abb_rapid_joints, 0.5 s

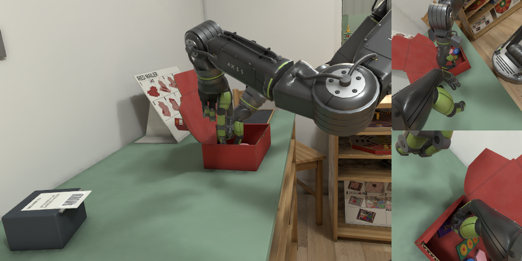R joints 41 2 -59 82 9 -75 46, 511 71 821, 0 -1 -100, 97 25 0, 0, tips 15 42 124, 24 52 125, 6 50 125, -10 42 61, -21 40 55. L joints 41 38 -26 93 73 -99 -50, 475 239 929, -2 18 -98, -15 97 18, 36, tips 15 -21 124, 24 -73 125, 6 -73 125, -10 -40 66, -21 -39 60. Torso joints 453. Base. Camera 244 954 1132, 38 -89 -25, -93 -37 -10
T_ROB_R: MoveAbsJ [40.7,2.1,-59.3,81.7,9.5,-75.3,45.8], vmax, fine, tool0;
T_ROB_R: g_MoveTo 0.0;
T_ROB_R: Set_thumb [15.4,42.4,123.7];
T_ROB_R: Set_index [23.5,51.8,125.0];
T_ROB_R: Set_middle [5.9,50.0,125.2];
T_ROB_R: Set_ring [-9.9,41.7,60.5];
T_ROB_R: Set_little [-21.5,40.4,54.7];
T_ROB_L: MoveAbsJ [41.3,37.7,-26.1,92.9,72.7,-98.5,-50.2], vmax, fine, tool0;
T_ROB_L: g_MoveTo 36.4;
T_ROB_L: Set_thumb [15.1,-21.2,124.2];
T_ROB_L: Set_index [23.7,-72.7,125.3];
T_ROB_L: Set_middle [6.2,-72.5,125.1];
T_ROB_L: Set_ring [-9.5,-39.7,66.0];
T_ROB_L: Set_little [-21.5,-38.9,60.1];
Set_torso [452.9];
Set_base [0.0,0.0,0.0];

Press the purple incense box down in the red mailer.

T_ROB_R: MoveAbsJ [39.4,1.7,-59.8,78.7,8.2,-71.7,46.1], vmax, fine, tool0;
T_ROB_R: Set_thumb [15.9,52.1,120.7];
T_ROB_R: Set_index [22.4,47.4,123.9];
T_ROB_R: Set_middle [5.8,45.7,123.0];
T_ROB_R: Set_ring [-10.0,41.6,60.2];
T_ROB_R: Set_little [-20.6,40.4,54.2];
T_ROB_L: MoveAbsJ [41.5,37.5,-26.2,92.2,72.7,-98.5,-50.6], vmax, fine, tool0;
T_ROB_L: g_MoveTo 36.0;
T_ROB_L: Set_thumb [14.4,-21.0,124.6];
T_ROB_L: Set_index [23.7,-72.4,125.0];
T_ROB_L: Set_middle [6.3,-72.7,125.1];
T_ROB_L: Set_ring [-9.6,-39.7,65.9];
T_ROB_L: Set_little [-20.9,-39.2,59.7];
Set_base [0.1,-0.2,0.0];
